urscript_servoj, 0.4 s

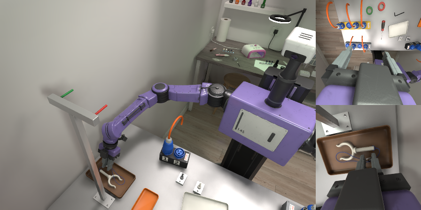R joints 76 64 100 69 -70 -78 15, 624 -488 35, 34 6 -94, 18 -98 0, 20. L joints 165 -5 -24 52 126 155 97, 450 309 520, 0 0 -100, 0 -100 0, 94. Torso joints 621. Base. Camera 878 23 905, -58 -47 -66, -65 76 3
servoj([1.3352, 1.1255, 1.7490, 1.2049, -1.2299, -1.3551, 0.2691]) # right
rq_move(200) # right
servoj([2.8804, -0.0935, -0.4192, 0.9143, 2.2016, 2.7024, 1.6959]) # left
rq_move(0) # left
set_torso([0.621])
set_base([0.000, 0.000, 0.0000])

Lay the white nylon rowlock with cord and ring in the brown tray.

servoj([1.3261, 1.1289, 1.7431, 1.2056, -1.2318, -1.3388, 0.2606]) # right
rq_move(215) # right
set_base([0.000, 0.000, -0.0002])
